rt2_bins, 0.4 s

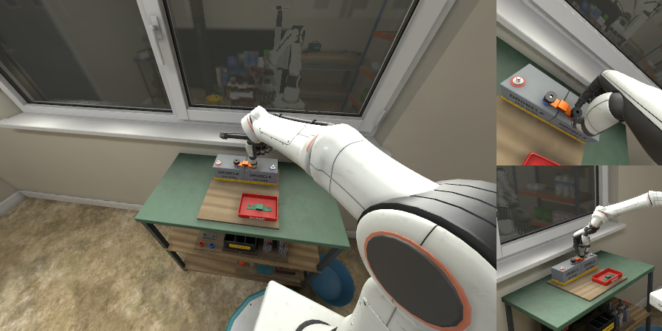R 539 400 143, 0 0 -100, 96 30 0, 10, tips 17 45 177, 23 89 178, 10 63 99, -14 58 89, -31 58 80. Camera 16 192 644, 66 30 -69, 41 -91 0

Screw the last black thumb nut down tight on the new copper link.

0 128 128 128 128 128 128 225 122 110 132 128 145 131 128 128 128 128 128 128 128 128 128
